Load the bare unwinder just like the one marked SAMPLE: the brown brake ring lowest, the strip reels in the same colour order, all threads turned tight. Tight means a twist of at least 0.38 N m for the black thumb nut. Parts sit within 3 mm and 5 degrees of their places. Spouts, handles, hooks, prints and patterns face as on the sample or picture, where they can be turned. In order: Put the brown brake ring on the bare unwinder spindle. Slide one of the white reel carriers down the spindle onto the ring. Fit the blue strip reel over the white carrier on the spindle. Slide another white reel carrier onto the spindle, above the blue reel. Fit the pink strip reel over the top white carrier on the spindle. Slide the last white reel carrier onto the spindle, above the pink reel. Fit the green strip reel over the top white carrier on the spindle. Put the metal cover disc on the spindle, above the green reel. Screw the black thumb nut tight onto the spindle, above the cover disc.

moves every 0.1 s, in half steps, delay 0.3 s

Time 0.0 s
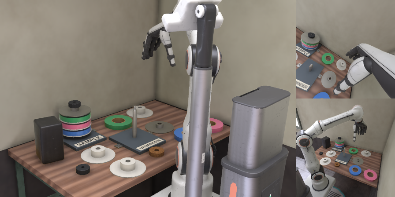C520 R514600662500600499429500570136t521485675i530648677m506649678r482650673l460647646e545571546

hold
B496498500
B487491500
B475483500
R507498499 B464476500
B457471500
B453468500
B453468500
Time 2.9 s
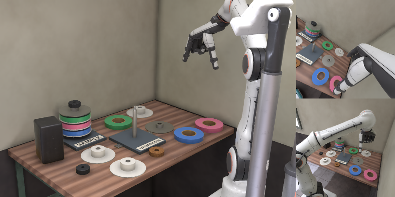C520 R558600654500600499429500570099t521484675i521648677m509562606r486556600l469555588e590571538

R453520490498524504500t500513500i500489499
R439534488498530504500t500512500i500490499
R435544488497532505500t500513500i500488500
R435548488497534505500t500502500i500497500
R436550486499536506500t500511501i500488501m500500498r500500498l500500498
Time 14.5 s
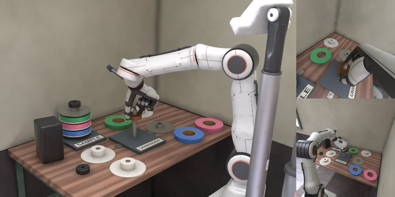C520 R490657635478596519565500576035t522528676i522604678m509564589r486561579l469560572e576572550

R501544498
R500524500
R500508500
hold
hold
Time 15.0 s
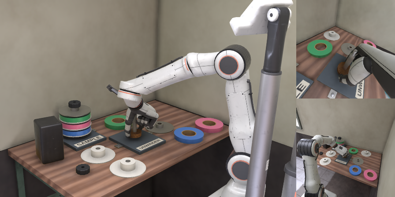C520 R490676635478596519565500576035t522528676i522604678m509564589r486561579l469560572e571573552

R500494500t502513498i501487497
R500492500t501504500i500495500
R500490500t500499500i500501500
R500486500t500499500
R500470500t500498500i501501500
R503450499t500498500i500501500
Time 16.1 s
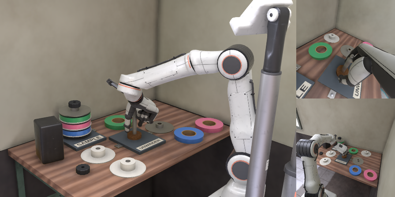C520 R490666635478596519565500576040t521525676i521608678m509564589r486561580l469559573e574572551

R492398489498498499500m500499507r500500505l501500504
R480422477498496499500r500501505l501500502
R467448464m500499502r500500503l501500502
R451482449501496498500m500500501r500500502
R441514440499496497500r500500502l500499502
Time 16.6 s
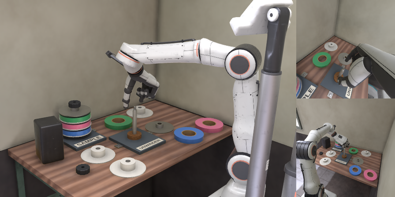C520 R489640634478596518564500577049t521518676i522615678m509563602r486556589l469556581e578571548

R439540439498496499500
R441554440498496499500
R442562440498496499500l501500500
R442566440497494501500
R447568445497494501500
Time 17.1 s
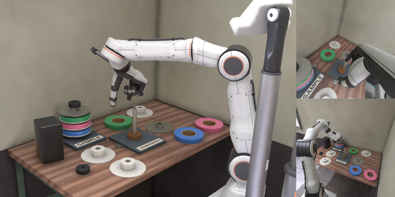C520 R475635620479596517562500579049t521518676i522615678m509562605r486557594l469555585e571572549

R451572449497496501500
R456578454497496501500
R463580462498496499500
R480566477498496499500
R492550489497496501500
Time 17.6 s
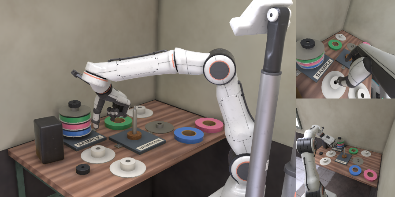C520 R460653604479597516559500581049t521518676i522615678m509562605r486557594l470555585e558576548

R499524497
R501508498
hold
hold
hold
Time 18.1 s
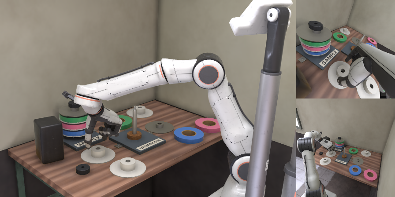C520 R454669598480597514556500583049t521518676i522615678m509562605r486557594l470555585e551579547

R504514500t500505500i500495500
R504532500
R504538500t500505500i500495500
R504532497t500501500
R505520498t500507499i500493499m500500498r500500498l500500498
Rt500501500i500498500m500500501r500499500l500500499
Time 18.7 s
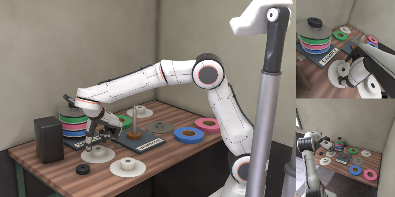C520 R454673598479597514556500583044t522521676i522611678m509562605r486557594l470555585e550580547

Rt500507499i500492499m500500499r500500498l500500499
Rt500498500i500502500m500500501r500500501l500500501
Rt500502500i500498500
Rt500499501i500497501
Ri500496500
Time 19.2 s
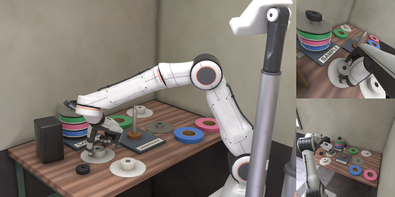C520 R454678597479597514556500583036t522526676i522606678m509562605r486557593l470555584e549580547

Ri500495500
Rt500502500i500498500
Rt500509499i500492499m500500499r500500498l501500499
Rt501515497i501486497m500500495r500500496l501501496
Rt501519497i502482496
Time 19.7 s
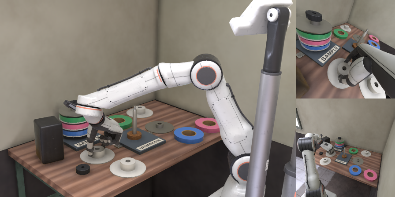C520 R454678597479597514556500583034t521526677i522602678m509562605r486557594l470555584e549580547

Rm500500495r500500496l501501496
Rt501518497i502482496m500500496r500500496l501501497
Rm500500496r500500496l501501497
Rm500500496r499501496l500501497
Rm500500496r499501496l500500497
R502494501m500500496r499501496l500500497
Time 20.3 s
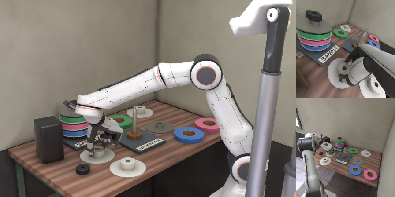C520 R454678597479597514556500583031t521529677i522601678m509562598r486557588l470557579e549580547

R502474501m500500496r500501496l500501497
R504446502500502500500
R510420507500504500500m500501497r500502498l500501498
R515402514500504500500
R526396524500504500500
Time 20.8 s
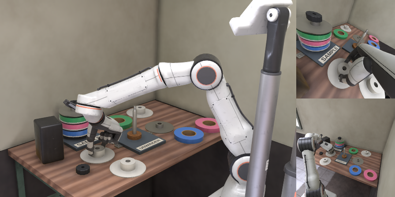C520 R454677598480597514556500583031t521529677i521600678m509562593r486558583l470558575e550580547

R535400533500504500500m500501499r499502499
R545410544500504500500
R554418553500504500500
R561434561500506500500
R566448566
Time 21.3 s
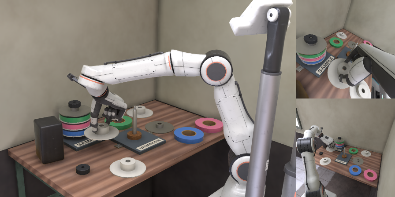C520 R459651602480597514559501581032t521529677i521600678m509563589r486560580l469559573e558576548

R571458573503504499500
R575464575503506499500
R572476571
R567488568501504498500
R548508548503504499500
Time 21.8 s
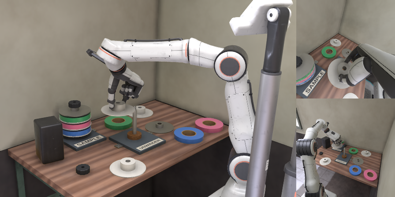C520 R474635618480597514561501579032t521529677i521600678m509564589r485561580l469559572e571573549

R527522527
R511518510
R505506503501502498500
R503500499
hold
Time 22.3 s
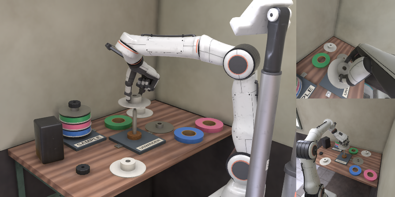C520 R490633635480597515564501577032t521529677i521600678m509564589r485561580l469559573e577571549

hold
R502504501
R499508502
R499514502
R502518501
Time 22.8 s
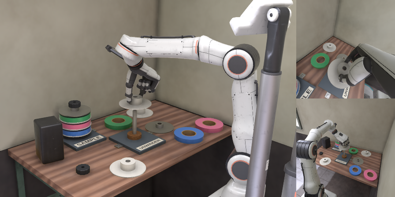C520 R490634635481597516565500576032t521529677i521600678m509564589r485561580l469559572e577571549

R503522499
R503522499
R503528499
R503536499
R502552501
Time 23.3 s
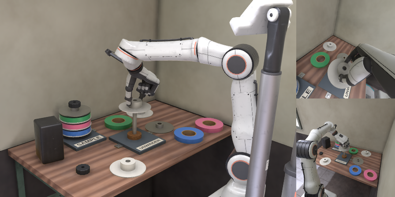C520 R490639636481597516565500576032t521529677i521600678m509564589r485561580l469559572e577572549

R502564501
R503572499
R501574498
R500568500
R502556501
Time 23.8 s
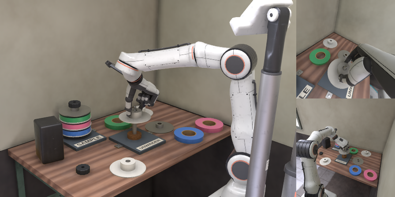C520 R490652636481597516565500576032t521529677i521600678m509564589r485561580l469559572e575572550

R503536499
R503520499
R503508499
hold
hold
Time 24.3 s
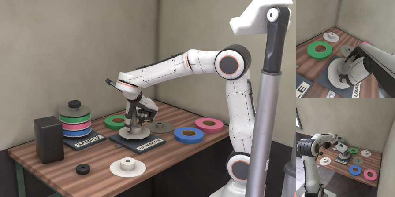C520 R490669635481597516565500576032t521529676i521600678m509564589r485561580l469559572e571573552

R502500501t500509499i501491499
Rt499500500i500500501
R503496499t500499500i500501500
R503490499t500498500i500501500
R502472501t500498500i500502499
R502448501t500498500i500502500
R503422499t500493500i500509500m500499506r500497504l501498503
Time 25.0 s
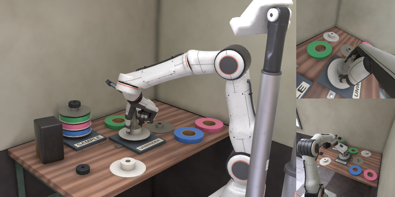C520 R490670635481597516565500576034t521527677i521602679m509564589r485561580l469559572e571573552

R503408499t500488500i500514500m500499508r501496505l501496505
R504416497500502500500t501484500i500518500m500501510r500497509l501498507
R509438495500504500500t501483500i500518500m500500509r500500506l501499504
R528462485500508500500t500482500i500517500m500499507r500500504l501500503
R549484473500516500500t500482500i500517500m500498506r500500503l500500502
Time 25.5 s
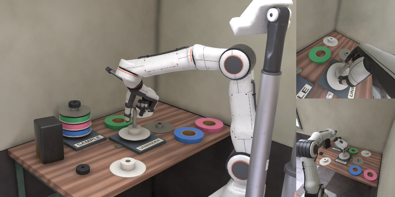C520 R490654635481597516565500576045t521520677i521611678m509563594r486558583l469557575e575572550

R571502459500522500500t500484499i500516499r500500503l500500502
R585514450500526500500t501487498i501514498r500500503l500500502
R595522453500528500500r500500503l501500502
R596526463498528499500t500496499l501500503
R599528484499528497500
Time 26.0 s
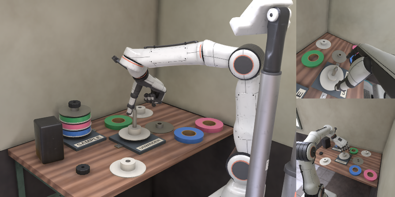C520 R500645630482597518573500568088t521492677i521641678m509562605r486557591l469556581e583571546

R599530507499530497500
R593530533497530496500
R585528553497530496500
R576530568499530497500
R570538575501530498500
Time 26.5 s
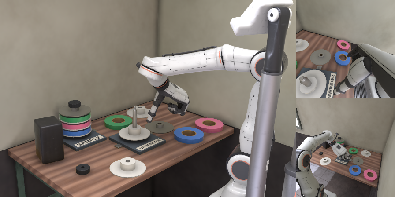C520 R524651623486596523587501550098t521484675i522647677m509561605r486557594l470556584e597571539

R560550568501528498500
R549562555502526496500
R530560535502522496500
R514550516503516499500
R504530504503508499500
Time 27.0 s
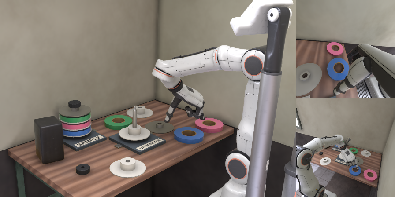C520 R547662641493597524598502522098t521484675i522647677m509561605r486557594l470556585e590570543

R502510501
hold
hold
hold
hold
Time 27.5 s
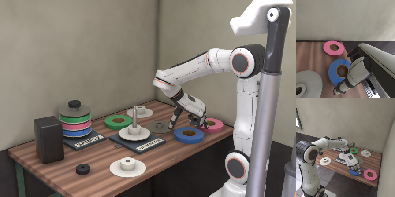C520 R551672646497597526599500510098t521484675i522647677m509561605r486557594l470556585e583571550

R501500498
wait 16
R498516499t500502501i500499500
R498534499
R498540499
R499532497
R501518498
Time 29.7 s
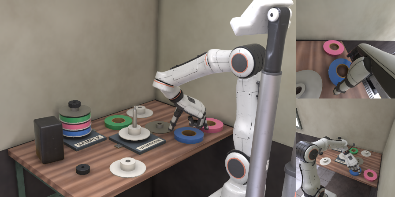C520 R551675645497597526599500510096t521485675i522644678m509561605r486557594l470556585e583571550

Ri499506498
Ri499507498
R500502500i499507498
Ri500503499
Rt500504501i500496501
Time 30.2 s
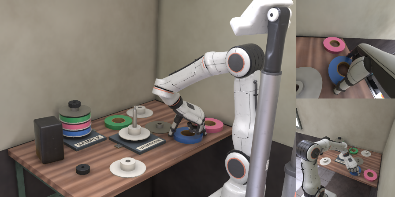C520 R551681645497597526599500510095t522486676i522643678m509561605r486557594l470556585e581571552

Rt500507501i500495502
Ri500495501
Rt500507502i500496501m500500499r500500499l500500499
Rt500511503i500488503m500500496r500500496l500500496
Rt500518504i500482504m500499495l501500496
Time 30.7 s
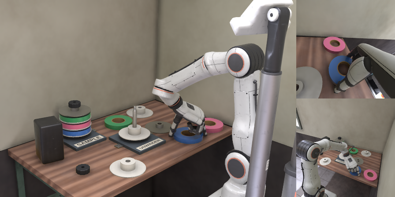C520 R551681645497597526599500510092t522489676i521644678m509561605r486557594l470556585e581571553

Rm500500495r500500496l501501496
Rt500519503i501481504m500500495r500500496l501501496
Rm500500495r500500496
Rm500500496r500501496l501501497
Ri500482504m500500496r500501496l500501497
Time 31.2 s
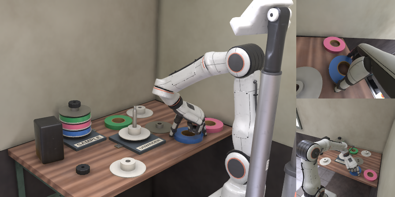C520 R551681645497597526599500510090t522491677i521642678m509561600r486557589l470556580e581571552

R500488500500498500500m500500496r500501496l500501497
R501466498500492500500i500481504m500500496r499501496l500501497
R496438498499486502500
R488412496499480502500m500502498r499502498l500501498
R478398496500476500500
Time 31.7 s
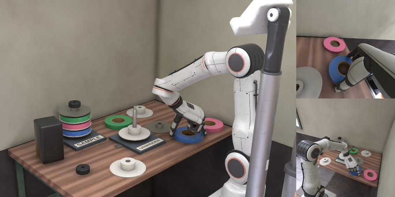C520 R550679645497597526599500512090t521490677i522642678m509561593r486558583l470558575e581571552

R465402494500474500500
R450412493500474500500i500483503m500501499r500502499
R436420491500474500500
R424428487500474500500
R415440487502474501500
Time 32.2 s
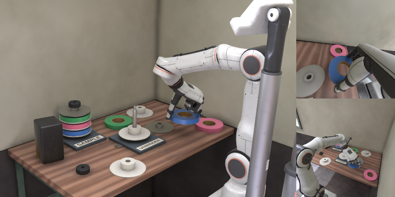C520 R544655644491597524595500533091t521490677i522641678m509563590r486560580l469559572e590570542

R409452486502474501500
R406462487499474502500
R402468485499472502500
R401474484501472503500
R404482486501476503500
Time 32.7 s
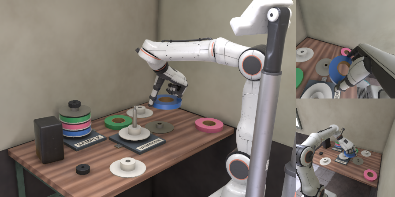C520 R523639641487597522585499552091t521490677i521641678m509564589r486561580l469559572e589570543

R415494487498478504500
R431510491498480504500
R460530496501486503500t502519503
R481550497501490503500
R496568500
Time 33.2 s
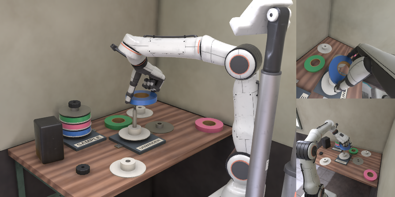C520 R495634636483597517569500572091t521490677i521641678m509564589r486561580l469559572e579571549

R502576501
R504580500
R504574500
R503560499
R503540499
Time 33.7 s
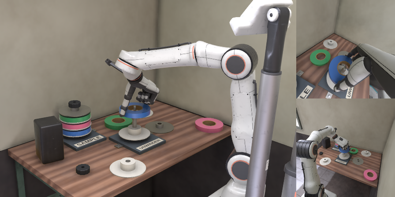C520 R490650636481597516564500576090t523491677i521642678m509564589r486561580l469559572e576572550

R503518499t499518503
R502502501
hold
hold
hold
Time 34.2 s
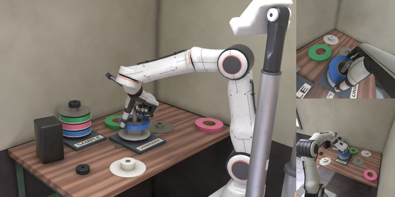C520 R490662636480597517565500576090t522491677i521642678m509564589r486561580l469559572e573572551

hold
hold
R504496500
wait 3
R504502502493500505500
R506508505486500511500
R506508505488500510500
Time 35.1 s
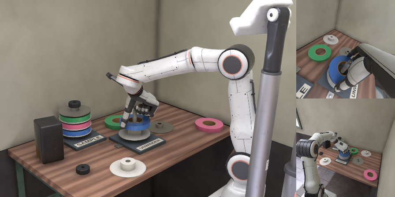C520 R490662636480597516565500576090t522491677i521642678m509564589r486561580l469559572e574572551

R504508500
R502506496
R499504497
R497502496
R498502495
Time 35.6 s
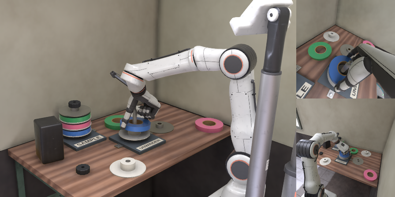C520 R491665636475596509565509576090t522491677i521642678m509564589r486561580l469559572e575572551

R498500495
R497502496501500498500
R499504497504500497500
R501508498506500496500
R503516499508500493500
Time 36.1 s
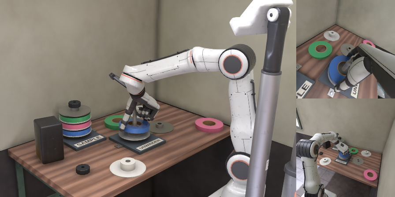C520 R490666635475596510565509576090t521491677i521642678m509564589r486561580l469559572e574572551

R502522501509500491500
R501520498507500495500
R501514498
R503506499
hold
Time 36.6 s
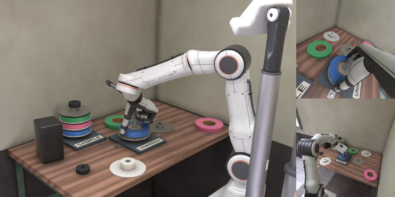C520 R490671635481597516565500576090t521491677i521642678m509564589r486561580l469559572e571573552

hold
hold
hold
R500498500t501510502i500490502
Rt500501500i500499500
R502496501t500499500i500501500
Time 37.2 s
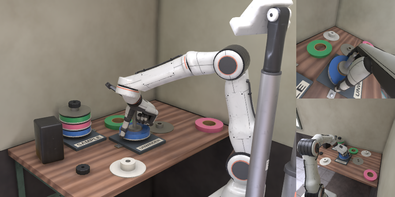C520 R490672635481597516565500576090t521491677i521642678m509564589r486561580l469559572e570573552

Rt500499500i500502500
Rt500499500i500501500
R501496498t500498500i500501500
Rt500496499i500505499m500499505r500499502l500499502
Rt500496499m500498510r500500505l501497508
R502498501m500497511r500498506l500499506
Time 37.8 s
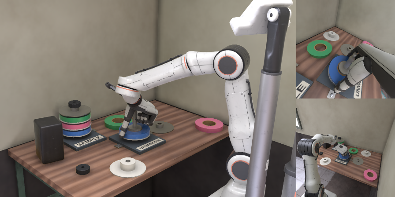C520 R490672635481597517565500576094t521489676i521645677m509564589r486561580l469559572e570573552

Ri500501500m500499510r500495507l500499504
Rm500500506r500496506l501498504
Rm500501504r500499507l502498504
Rl501499504
Rr500500502
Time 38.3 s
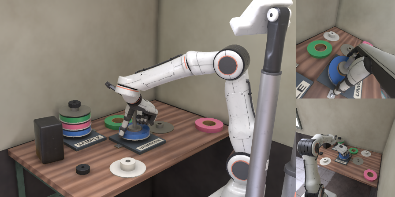C520 R490672635481597517565499576099t521484675i521649676m509561600r486560586l469557579e570573552

Rr500500501l500500502
hold
hold
R503474499t500505502i500495502
R503446499t500511502i500490502
R503420499t500513501i500489501
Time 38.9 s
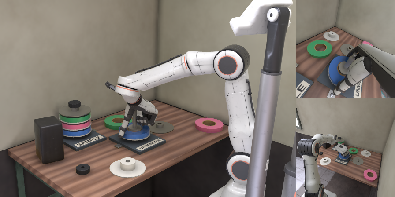C520 R490672635481597517565499576100t521484675i521649676m509562605r486557594l470555584e570573552

R503408499t500512500i500489500
R503410499t500507500i500489500
R502426496500502500500i500487500
R499456479500506500500t500502498i500487500
R497480456500510500500t500508500i500488500
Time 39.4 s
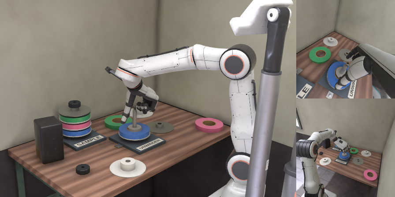C520 R490653635481597517565500576077t522500679i521634678m509562605r486557594l470555585e575572550

R495500428498516499500t500512500i500495500
R494510408498520499500t500512500i500495500
R493520396498522499500t500510500
R493524392498522499500t499500500i500496500
R492528394496516498500t500505500i501491500m500500498r500501498l501501498
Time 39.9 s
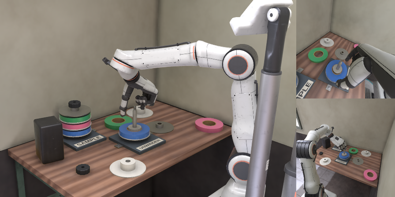C520 R489645623482597518572500570059t522509677i521617678m509562605r486557594l470555585e576572548

R492530398496508498500t500503500i500500501m500500501r500500501l501500500
R494536399t500505500i500497500m499500500r499500500
R496542400t500501500i500505500m500500501r500500501l500500501
R496552409
R496562422i500503500
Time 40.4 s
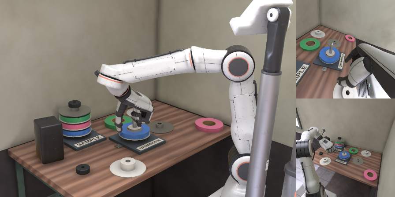C520 R487652594486597521581499558048t522518677i522611679m509562605r486557593l470555584e573572545

R499560448
R502550474
R502530492
R501510498497500501500
hold
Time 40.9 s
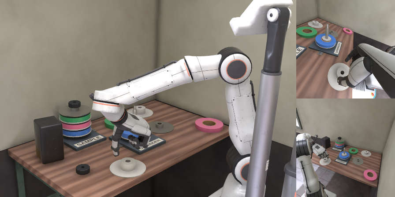C520 R486667574486597521581499558049t522518677i522614678m509562605r486557594l470556584e569573542

hold
R502516501t500503500i500497500
R503532499t500506500i500495500
R503540499
R503534499t500501500i500499500
